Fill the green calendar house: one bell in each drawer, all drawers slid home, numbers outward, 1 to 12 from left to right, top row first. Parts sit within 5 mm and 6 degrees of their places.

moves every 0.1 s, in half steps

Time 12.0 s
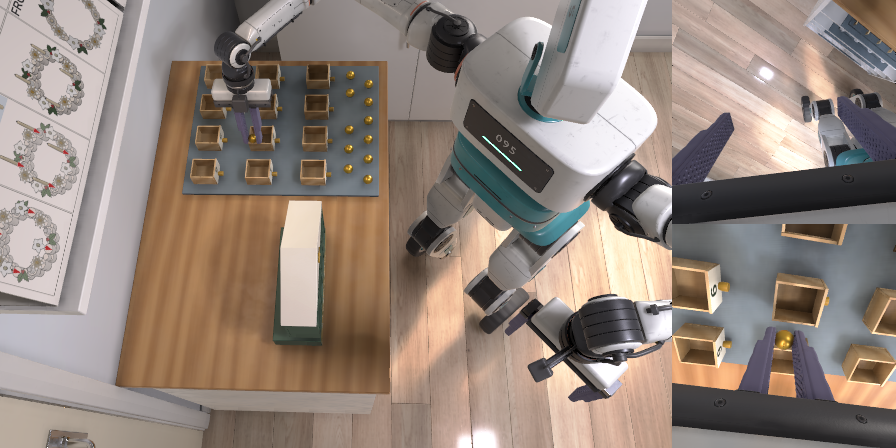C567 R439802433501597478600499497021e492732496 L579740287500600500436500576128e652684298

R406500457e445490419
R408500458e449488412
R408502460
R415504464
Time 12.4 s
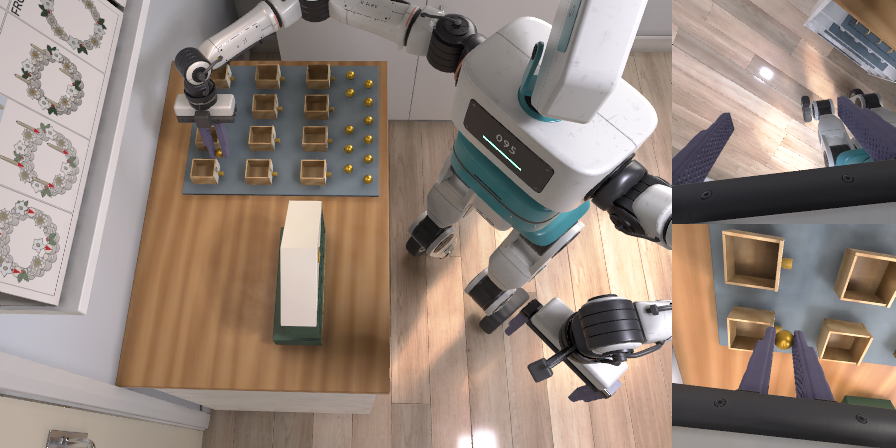C567 R416803422501597477600498497021e480731475 L579741287500600500436500576128e652684298

R437508473
R461512484
R480510496
hold
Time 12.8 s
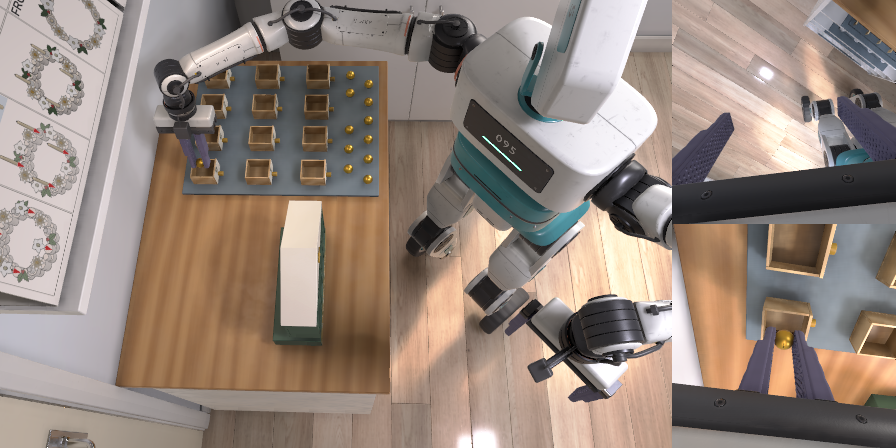C567 R407804417500597478600499497021e476733461 L579740287500600500436500576128e652684298

R499500502499500502500
hold
hold
R502514501
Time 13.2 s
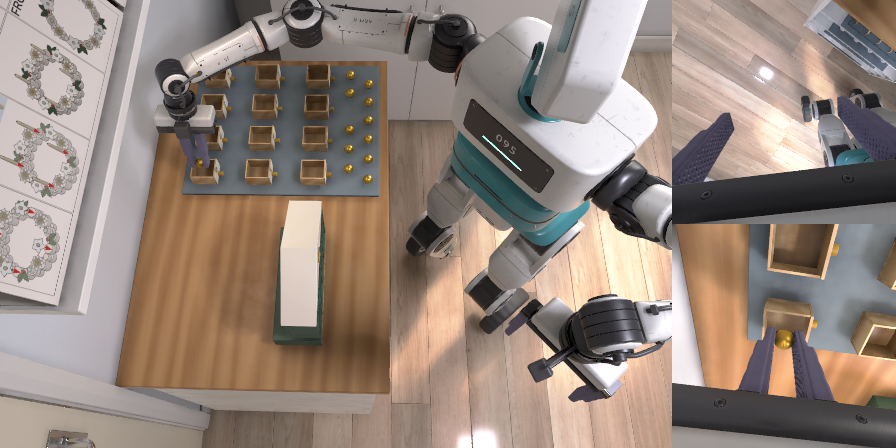C567 R407804417499597477600500497021e476733462 L579740287500600500436500576128e652684298

R504530499
R504540499
R502542501
R500536500
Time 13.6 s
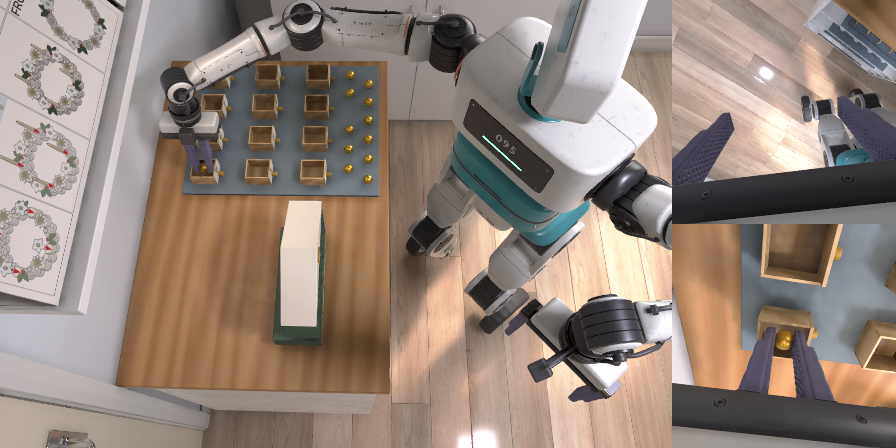C567 R407812418499597477600500497021e476736462 L579740287500600500436500576128e652684298

R500526500500500500510
R500514500500500500506
hold
hold
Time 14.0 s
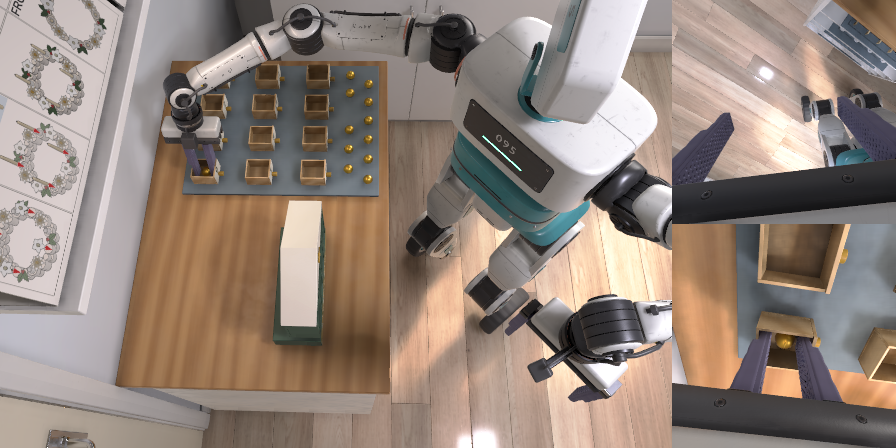C567 R407816417499597477600500497027e476737461 L579740287500600500436500576128e652684298

hold
hold
R500480500
R500458500
